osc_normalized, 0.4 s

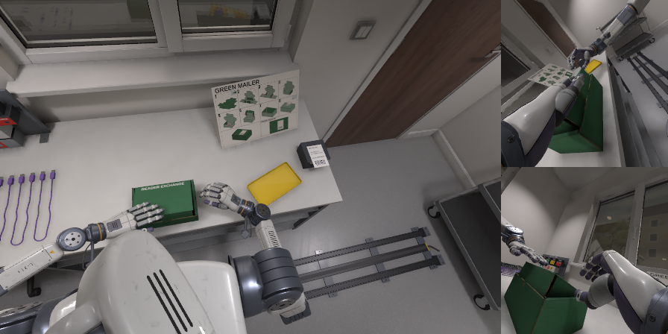R 392 -113 873, 36 84 -40, 41 24 88, 29, tips 14 24 124, 21 68 125, 4 68 125, -12 68 121, -28 67 109. L 335 128 828, 11 -38 -92, -25 88 -39, 30, tips 55 -104 74, 27 -143 97, 4 -154 102, -17 -145 98, -40 -123 85. Base. Camera 81 -109 1793, 40 -20 -89, -22 -97 12

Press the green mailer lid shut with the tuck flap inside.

[0.075, -0.319, 0.098, -0.280, 0.258, 0.052, 0.45, 0.000, 0.000, 0.000, 0.000, 0.000, 0.000, 0.000, 0.000, 0.000, 0.000, 0.000, 0.000, 0.000, 0.000, 0.000, 0.000, -0.018, -0.217, -0.001, 0.000, 0.035, 0.37, 0.000, 0.000, 0.000, 0.000, 0.000, 0.000, 0.000, 0.000, 0.000, 0.000, 0.000, 0.000, 0.000, 0.000, 0.000, 0.000, 0.000, 0.000]
